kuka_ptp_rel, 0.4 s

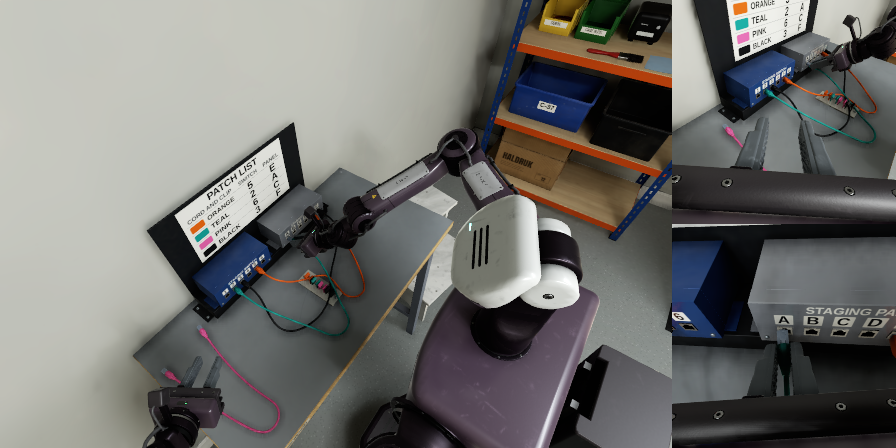R joints 94 45 -119 104 -21 -40 -58, 639 -152 68, 79 11 -60, 13 -99 0, 13. L joints 65 102 -73 122 -18 32 -105, 479 266 232, 53 -75 -39, -82 -57 0, 30. Torso joints 728. Base. Camera 80 298 965, 43 -49 -76, -79 -60 -6

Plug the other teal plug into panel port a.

R: PTP_REL {A1 -0.48, A2 -0.12, A3 -0.32, A4 -0.64, A5 0.90, A6 0.13, A7 -0.45}
R: GRIP(0.5)
L: PTP_REL {A1 -0.01, A2 -0.16, A3 0.04, A4 -0.12, A5 -0.08, A6 -0.04, A7 -0.01}
